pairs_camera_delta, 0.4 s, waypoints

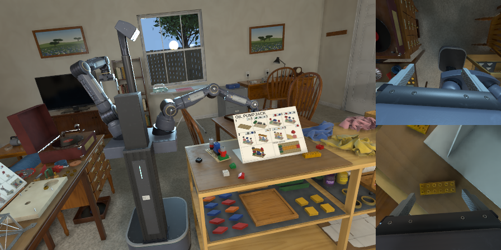R 565 56 1484, 41 91 8, -58 33 -74, 108. L -628 -284 1624, 11 94 33, 99 -11 0, 110. Base. Camera 661, -11 -94 -33

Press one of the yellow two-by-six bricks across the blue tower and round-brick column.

R: position x=+2 y=+1 z=+0 rotation rx=+0.0 ry=+0.0 rz=-0.3 | L: position x=-1 y=+0 z=+0 | base forward=+0 left=+0 turn_left=+0.0
